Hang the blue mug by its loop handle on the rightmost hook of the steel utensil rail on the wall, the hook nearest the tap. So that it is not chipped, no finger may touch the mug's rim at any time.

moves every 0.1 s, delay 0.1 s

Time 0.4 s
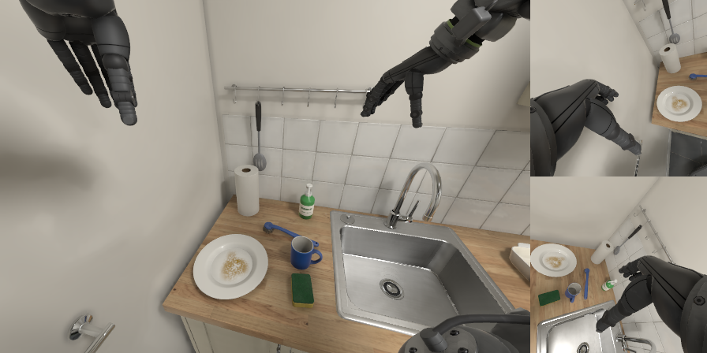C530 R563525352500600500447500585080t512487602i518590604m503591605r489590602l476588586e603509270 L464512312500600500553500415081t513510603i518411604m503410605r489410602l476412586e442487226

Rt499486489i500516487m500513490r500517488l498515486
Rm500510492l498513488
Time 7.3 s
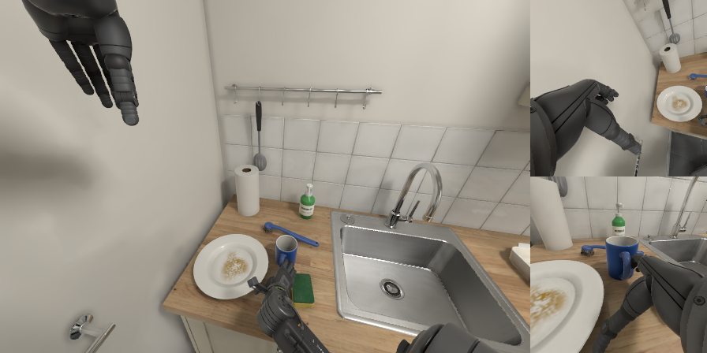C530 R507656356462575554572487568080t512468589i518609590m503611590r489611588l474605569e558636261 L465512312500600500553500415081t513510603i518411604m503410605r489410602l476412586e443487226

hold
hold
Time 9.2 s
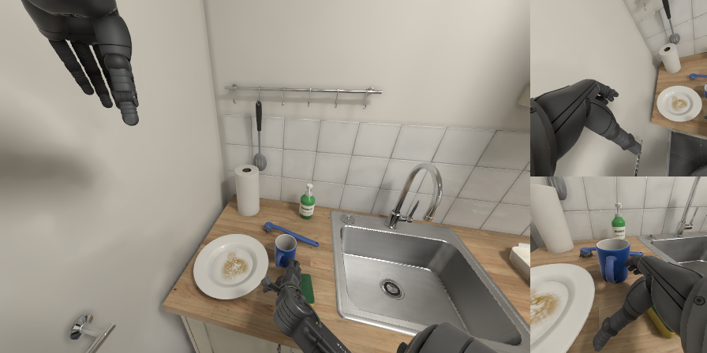C530 R515654355452572550566491575080t512474593i518604595m503604596r489604594l476600576e573632261 L465512312500600500553500415081t513510603i518411604m503410605r489410602l476412586e443487226

R537492506502478512500t500504502e570454512
R532492512502478513500t500505503i500496502m500497501e562452521
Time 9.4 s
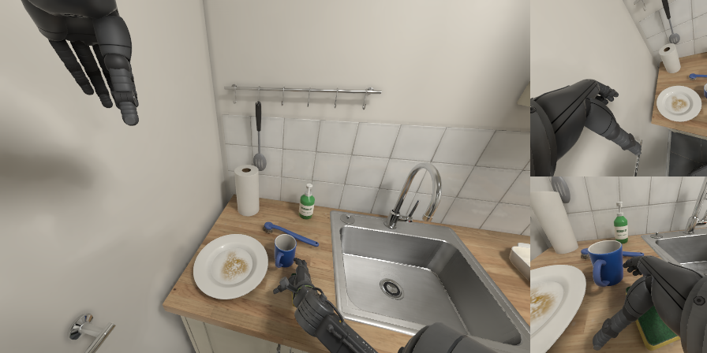C530 R521653355442568545557495582080t512475594i518602597m503602598r489603595l476599577e584627261 L465512312500600500553500415081t513510603i518411604m503410605r489410602l476412586e443487226

R528493516502479513500t501500500i500499500m501500500e553451529
R524494521502479513500t500504502i500497501m500499500e543453536
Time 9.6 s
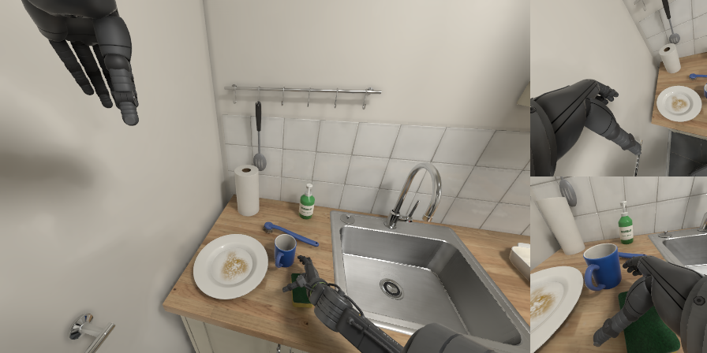C530 R526652356433564538547497588080t512477596i518600597m503601598r489602595l476599577e595619263 L464512312500600500553500415081t513510603i518411604m503410605r489410602l476412586e443487226

R519495525502479513500t500499500i500502499m500501500
R514495529501479513500
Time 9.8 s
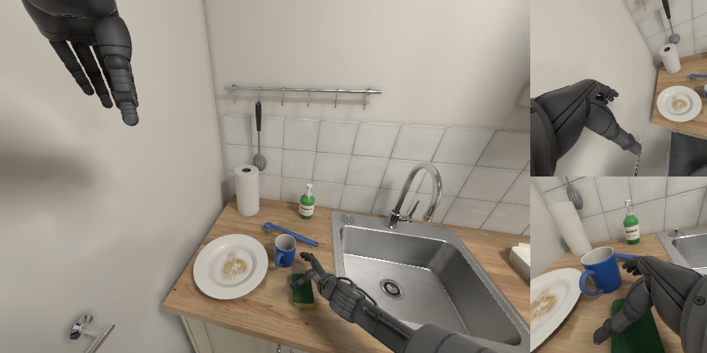C530 R530651359425558531537500593080t513478597i518599598m504601598r489602595l476599577e602612268 L464512312500600500553500415081t513510603i518411604m503410605r489410602l476412586e443487226

R510496532501479513500t500498499m500501500
R505496534502479512500
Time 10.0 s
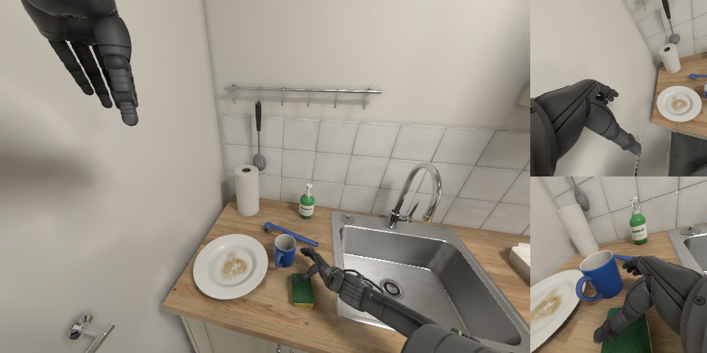C530 R532651363418553522526501596080t513478597i518600597m503601598r489602595l476599577e606606275 L464512312500600500553500415081t513510603i518411604m503410605r489410602l476412586e442487226

R500498536502480512500
R494499536502480512500
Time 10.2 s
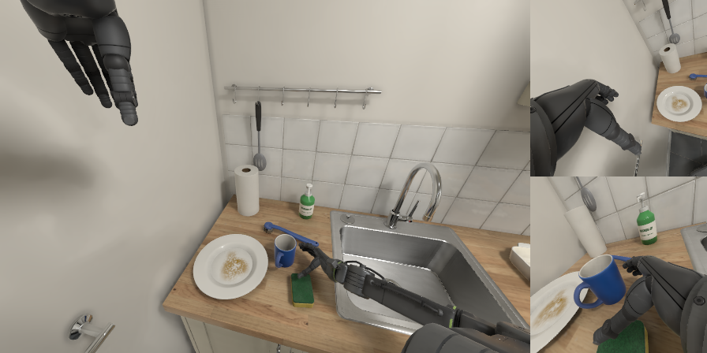C530 R532650367412546512515502599080t513477596i518601597m503602598r489602595l476599577e607600284 L464512312500600500553500415081t513510603i518411604m503410605r489410602l476412586e442487226

R487501534502480512500
R479503527502483509500 L499499497
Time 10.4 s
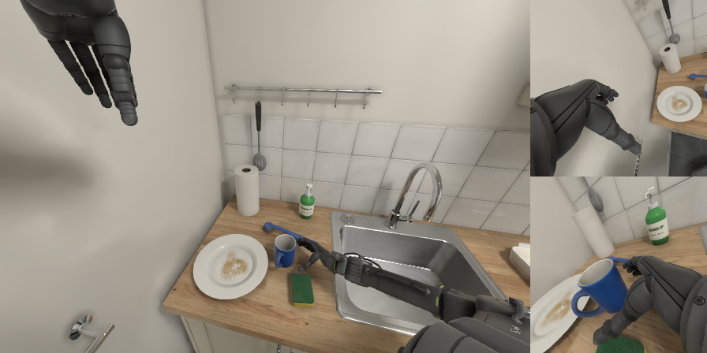C530 R531650373408540503504502600080t513477596i518601597m503602598r489602595l476599577e605597293 L464512312500600500553500415081t513510603i518411604m503410605r489410602l476412586e442487226

R472506518501486507500
R471506509
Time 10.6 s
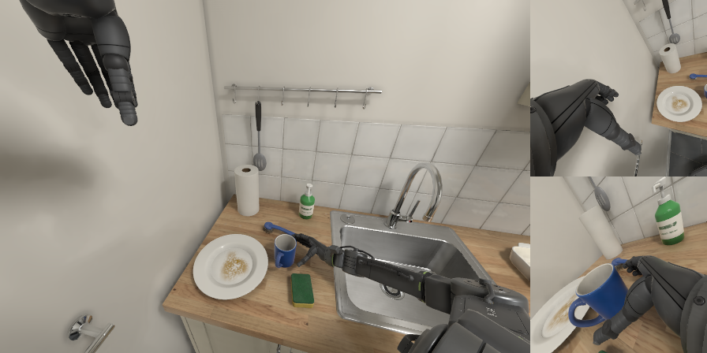C530 R529651377406534494494501600080t513477596i518601597m503602598r489602595l476599577e600598301 L464512312500600500553500415081t513510603i518411604m503410605r489410602l476412586e442487225

R475505502
R483503499
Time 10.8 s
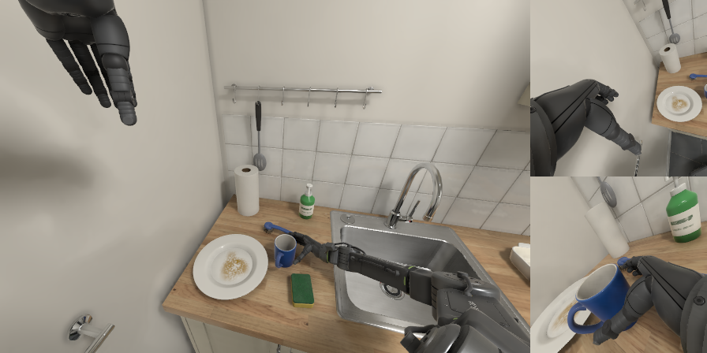C530 R524652379406531488488500599080t513477596i518601597m503602598r489602595l476599577e596600305 L464512312500600500553500415081t513510603i518411604m503410605r489410602l476412586e442487225

hold
hold
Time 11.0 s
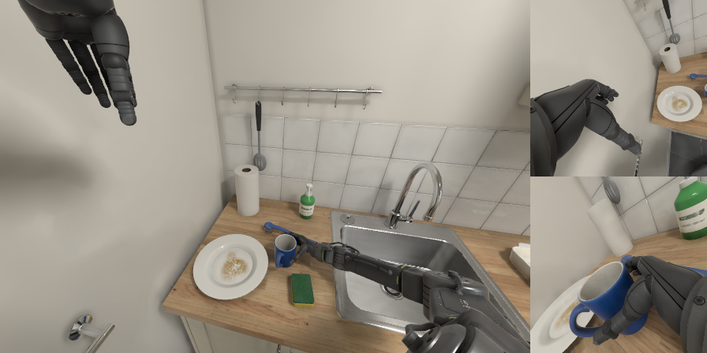C530 R521652380406531487486500599080t513477596i518601597m503602598r489602595l476599577e594601306 L464512312500600500553500415081t513510603i518411604m503410605r489410602l476412586e443487225

hold
hold
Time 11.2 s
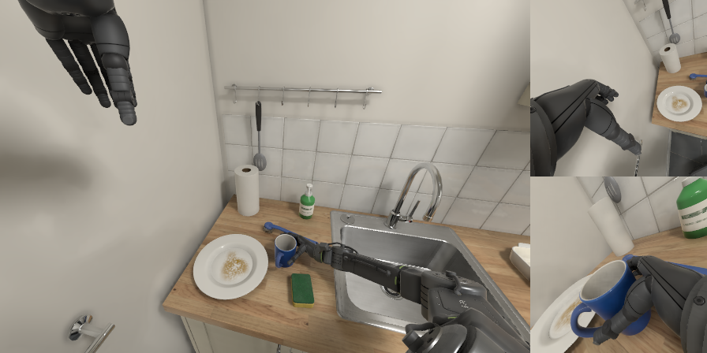C530 R520653380406531487486500599080t513477596i518601597m503602598r489602595l476599577e593602306 L464512312500600500553500415081t513510603i518411604m503410605r489410602l476412586e443487225

hold
hold
hold
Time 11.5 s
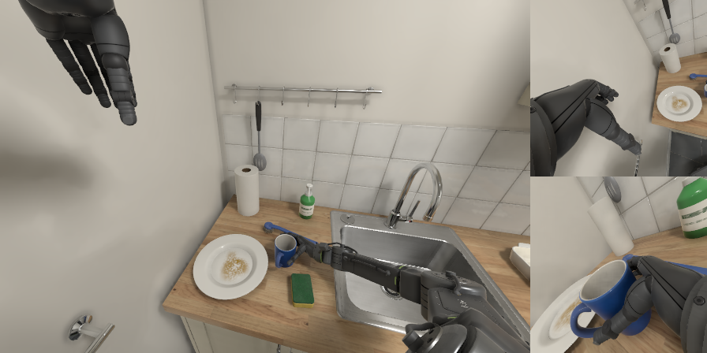C530 R520653380406531487487500599080t513477596i518601597m503602598r489602595l476599577e593602306 L464512312500600500553500415081t513510603i518411604m503410605r489410602l476412586e443487225

hold
R500499498
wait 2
Rt500502502i500498502m500497502r500496502l500497502
Rt500505503i500495503m500495503r500493504l500496504
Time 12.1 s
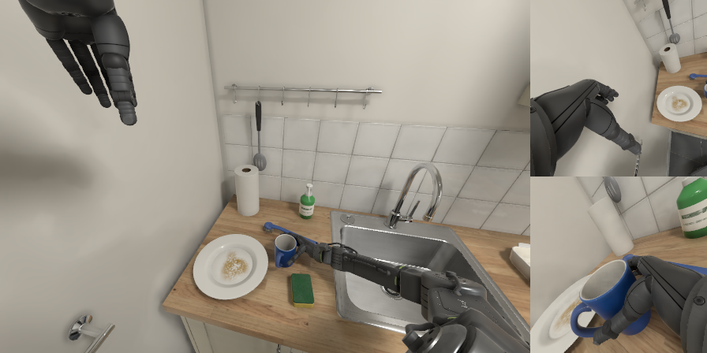C530 R520653380406531487487500599080t513477596i518601597m503601598r489602595l476599577e593602306 L464512312500600500553500415081t513510603i518411604m503410605r489410602l476412586e443487225

Rt500505503i500494504m500495504l500496504
Rt500504502i500494504m500495503r500495503l500495504
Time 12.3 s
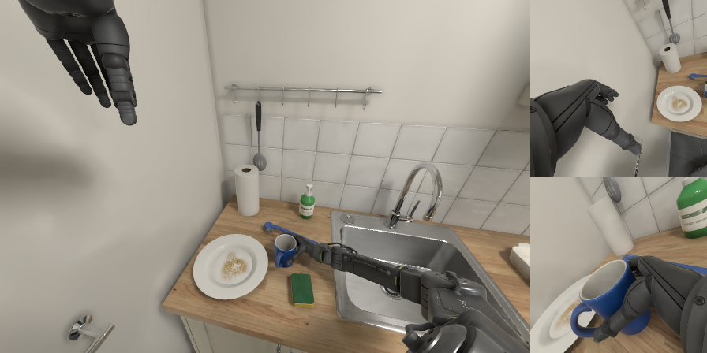C530 R520653380406531487487500599080t513480599i518598599m503598601r490597598l476596580e593602306 L464512312500600500553500415081t513510603i518411604m503410605r489410602l476412586e443487225

Ri500495503m500494503r500495503
Rt500502501i500493504m500494503r500495503l500496503
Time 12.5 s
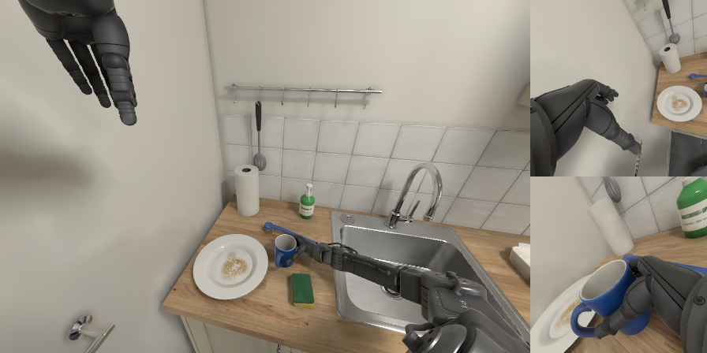C530 R520653380406531487487500599080t513483600i518595602m503595603r490595600l476592583e593602306 L464512312500600500553500415081t513510603i518411604m503410605r489410602l476412586e443487225

Rt500502501i500493503m500495502r500495502l500496503
Rt500503502m500495501r500494501l500495503
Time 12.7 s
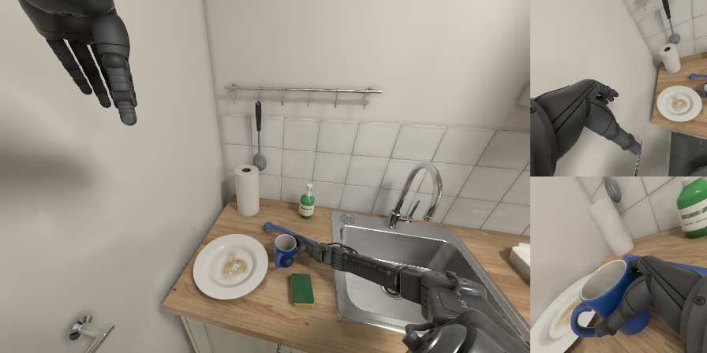C530 R520653380406531487487500599080t513484600i518590604m504591605r490591602l476591584e593602306 L464512312500600500553500415081t513510603i518411604m503410605r489410602l476412586e443487225

Rt500505502i500496501m500495500r500495500l500495503
Rt500506502i500495500m500494500r500495500
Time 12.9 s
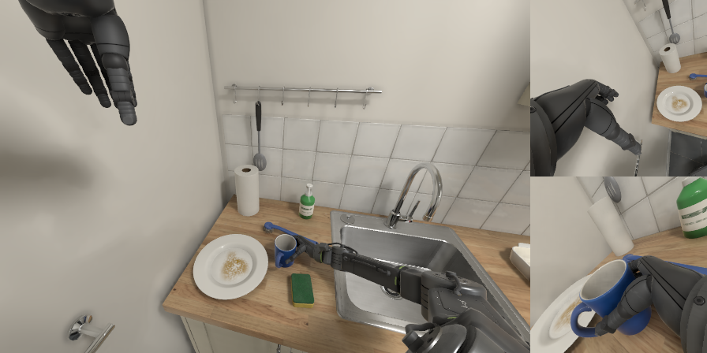C530 R520653380406531487487500599080t512485602i517587605m504588605r490587602l476587586e593602306 L464512312500600500553500415081t513510603i518411604m503410605r489410602l476412586e443487225

Rt500502500i500495500m500494500r500495500l500499500
Rt500499500i500495500m500494500r500495500
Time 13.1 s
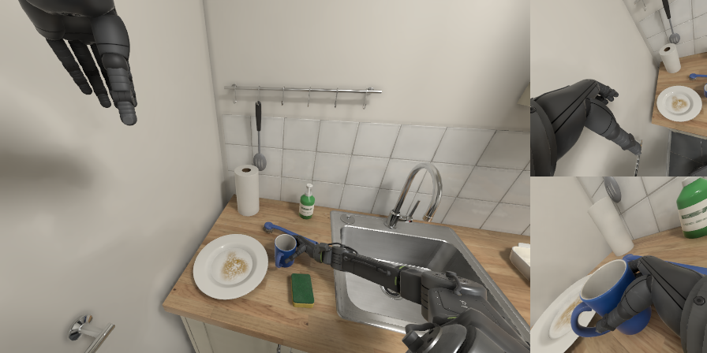C530 R520653380406531487487500599080t512489603i517583605m504584605r490584602l476585587e593602306 L464512312500600500553500415081t513510603i518411604m503410605r489410602l476412586e443487225

Ri500494500m500494500r500495500
Ri500494500m500495500r500495500l500502499
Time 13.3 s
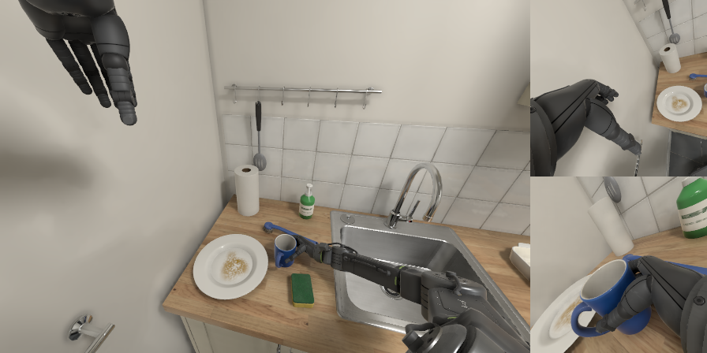C530 R520653380406531487487500599080t512487602i517580605m504580605r490581602l476585587e593602306 L464512312500600500553500415081t513510603i518411604m503410605r489410602l476412586e443487225

Ri500499500m500495500r500495500
Rt501511503i500496500m500498500r500494500l500498502
Rt501528505i500488501m500495500r500498500l501493504
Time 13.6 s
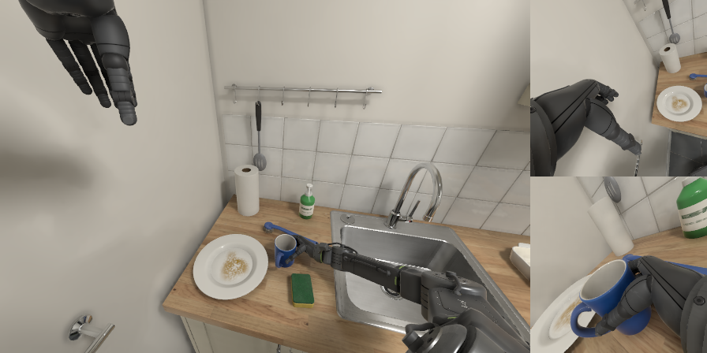C530 R520653380406531487487500599080t512485602i517578605m504578605r490578602l476586586e593602306 L464512312500600500553500415081t513510603i518411604m503410605r489410602l476412586e443487225

Rt501542503i500480500m500491500r500495500l501488505
R499498498t501542501i500477499m500488499r500493500
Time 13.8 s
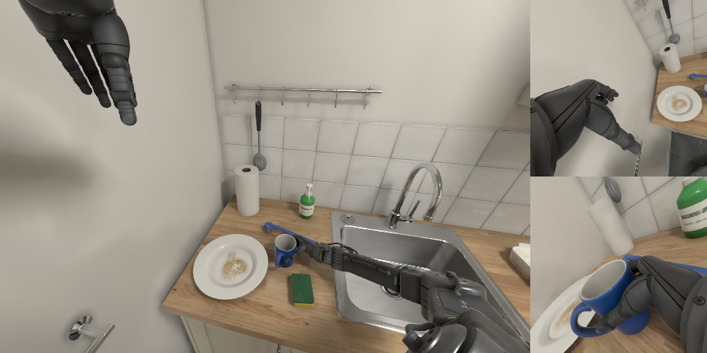C530 R520653380406531487487500599075t513490603i517578605m504578605r490578602l476584588e593602306 L464512312500600500553500415081t513510603i518411604m503410605r489410602l476412586e443487225

R499494499t500537501i500475499m500486499
R500488499501500500500r500491500l500497501
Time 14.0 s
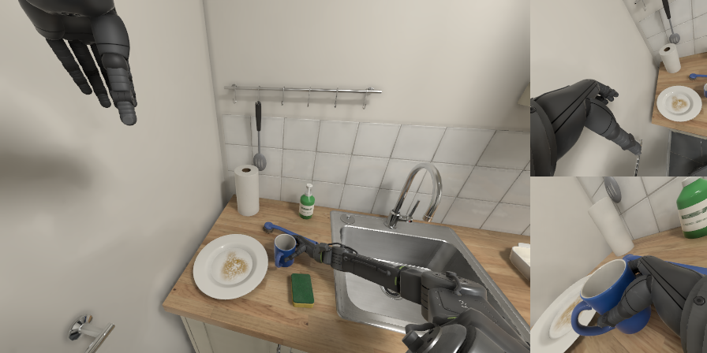C530 R520653380406531487487500599072t513494604i518578605m504579605r489579602l477576591e593602306 L464512312500600500553500415081t513510603i518411604m503410605r489410602l476412586e442487225

R502479500504503502500l500498501
R506471500508507503500
